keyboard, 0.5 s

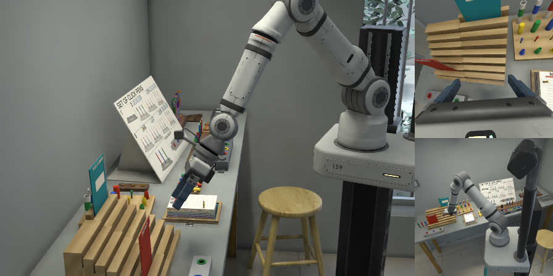R -81 611 1317, -54 81 -21, -8 20 98, 110. Base. Camera 1531, 0 32 95, 100 0 0

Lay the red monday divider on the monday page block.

> a12 r10 s97 i5 e3 j19
